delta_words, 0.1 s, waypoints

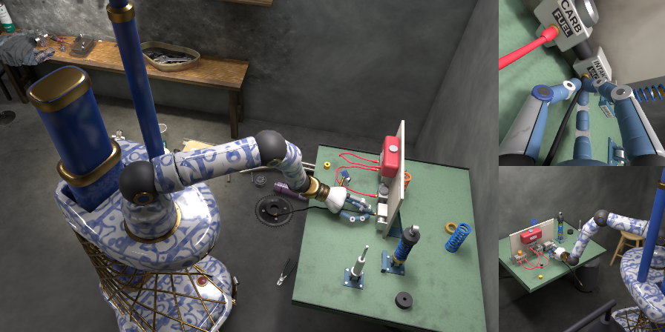R 389 1224 811, 91 30 -27, -10 -48 -87, 3, tips 0 -10 147, 8 6 146, -7 6 147. Base. Camera 1923, 0 77 64, 100 0 0

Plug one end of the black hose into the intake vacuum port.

R right 5 down 1 near 3 tipaway 0 close 3t500508497i493495496m507494496 B500500500
